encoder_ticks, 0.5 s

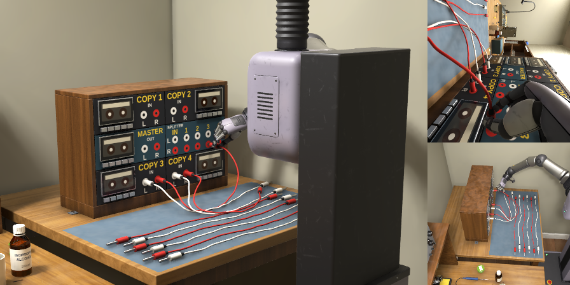R joints 111 42 4 61 -126 62 7, 599 -319 950, 67 16 -72, 0 98 21, 5, tips 14 26 105, 13 50 105, 5 38 53, -8 36 46. Torso joints 820. Base. Camera -802 1024 1334, 71 -68 -19, -69 -72 0
3316,2522,2090,2744,615,2749,2130,5,14,26,105,13,50,105,5,38,53,-8,36,46,820,0,0,2048

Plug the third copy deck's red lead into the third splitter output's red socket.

3355,2545,2078,2806,607,2722,2099,9,14,24,105,12,53,105,5,36,56,-8,35,51,819,0,0,2048
